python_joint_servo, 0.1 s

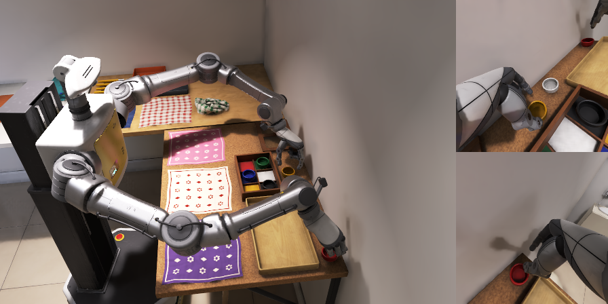R joints 74 40 -46 53 -144 78 -92, 877 -274 871, 29 18 -94, 53 -85 0, 17, tips 15 27 134, 17 73 135, 7 47 81, -11 43 71. L joints 85 54 -92 71 -72 34 -161, 763 134 840, -7 -29 -95, -96 26 0, 39, tips 12 -13 134, 16 -89 135, 7 -47 80, -11 -43 72. Torso joints 572. Base. Camera 641 -988 1805, -8 78 -63, 100 8 -4
right.servo_j([1.290, 0.695, -0.804, 0.926, -2.512, 1.369, -1.614])
right.gripper.move(0.017)
right.move_thumb(0.015, 0.027, 0.134)
right.move_index(0.017, 0.073, 0.135)
right.move_middle(0.007, 0.047, 0.081)
right.move_ring(-0.011, 0.043, 0.071)
left.servo_j([1.479, 0.934, -1.602, 1.234, -1.263, 0.593, -2.811])
left.gripper.move(0.039)
left.move_thumb(0.012, -0.013, 0.134)
left.move_index(0.016, -0.089, 0.135)
left.move_middle(0.007, -0.047, 0.080)
left.move_ring(-0.011, -0.043, 0.072)
torso.move(0.572)
base.move(0.000, 0.000, 0.000)

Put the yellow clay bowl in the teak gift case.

right.move_index(0.016, 0.074, 0.135)
right.move_ring(-0.011, 0.043, 0.072)
left.servo_j([1.475, 0.930, -1.605, 1.235, -1.268, 0.586, -2.807])
left.move_middle(0.007, -0.047, 0.081)
